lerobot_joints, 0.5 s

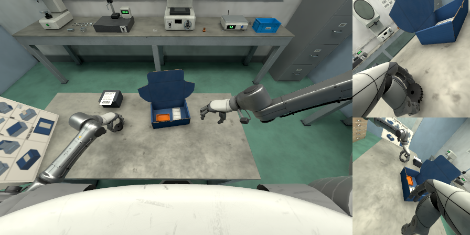R joints 93 73 -135 130 -1 -11 77, 461 -184 156, 1 0 -100, 43 90 0, 69, tips 12 8 134, 26 94 136, 7 93 135, -11 44 71. L joints -5 44 -13 119 37 -61 7, 499 373 16, 0 0 -100, -93 36 1, 48, tips 13 -18 134, 26 -82 135, 7 -83 135, -11 -43 67. Torso joints 790. Base. Head 0 56. Camera 125 0 677, 56 0 -83, 0 -100 0
{"right_j1.pos": 93.3, "right_j2.pos": 73.0, "right_j3.pos": -135.1, "right_j4.pos": 130.4, "right_j5.pos": -1.0, "right_j6.pos": -11.0, "right_j7.pos": 77.3, "right_grip.pos": 66, "right_thumb_x.pos": 11.6, "right_thumb_y.pos": 8.3, "right_thumb_z.pos": 134.2, "right_index_x.pos": 25.9, "right_index_y.pos": 93.8, "right_index_z.pos": 135.9, "right_middle_x.pos": 6.9, "right_middle_y.pos": 93.1, "right_middle_z.pos": 135.3, "right_ring_x.pos": -10.7, "right_ring_y.pos": 43.7, "right_ring_z.pos": 71.1, "left_j1.pos": -5.0, "left_j2.pos": 43.7, "left_j3.pos": -12.8, "left_j4.pos": 118.5, "left_j5.pos": 37.1, "left_j6.pos": -61.3, "left_j7.pos": 6.6, "left_grip.pos": 46, "left_thumb_x.pos": 13.2, "left_thumb_y.pos": -17.8, "left_thumb_z.pos": 134.1, "left_index_x.pos": 26.1, "left_index_y.pos": -81.5, "left_index_z.pos": 135.4, "left_middle_x.pos": 6.5, "left_middle_y.pos": -82.5, "left_middle_z.pos": 135.2, "left_ring_x.pos": -10.6, "left_ring_y.pos": -43.1, "left_ring_z.pos": 66.8, "t1.pos": 790.3, "forward.pos": 0.0, "left.pos": 0.0, "turn_left.pos": 0.0, "pan.pos": 0.0, "tilt.pos": 56.0}

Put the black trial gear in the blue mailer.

{"right_j1.pos": 93.2, "right_j2.pos": 73.0, "right_j3.pos": -135.0, "right_j4.pos": 130.4, "right_j5.pos": -1.1, "right_j6.pos": -11.0, "right_j7.pos": 77.3, "right_grip.pos": 67, "right_thumb_x.pos": 11.5, "right_thumb_y.pos": 8.4, "right_thumb_z.pos": 134.2, "right_index_x.pos": 25.9, "right_index_y.pos": 93.9, "right_index_z.pos": 135.9, "right_middle_x.pos": 6.9, "right_middle_y.pos": 93.3, "right_middle_z.pos": 135.3, "right_ring_x.pos": -10.7, "right_ring_y.pos": 43.7, "right_ring_z.pos": 71.2, "left_j1.pos": -2.8, "left_j2.pos": 47.6, "left_j3.pos": -9.6, "left_j4.pos": 126.4, "left_j5.pos": 40.9, "left_j6.pos": -69.2, "left_j7.pos": 11.7, "left_grip.pos": 32, "left_thumb_x.pos": 13.7, "left_thumb_y.pos": -29.9, "left_thumb_z.pos": 132.9, "left_index_x.pos": 25.4, "left_index_y.pos": -74.1, "left_index_z.pos": 134.6, "left_middle_x.pos": 6.5, "left_middle_y.pos": -76.1, "left_middle_z.pos": 134.4, "left_ring_x.pos": -10.6, "left_ring_y.pos": -44.3, "left_ring_z.pos": 61.9, "t1.pos": 790.6, "forward.pos": 0.0, "left.pos": -0.1, "turn_left.pos": 0.0, "pan.pos": 0.0, "tilt.pos": 56.0}
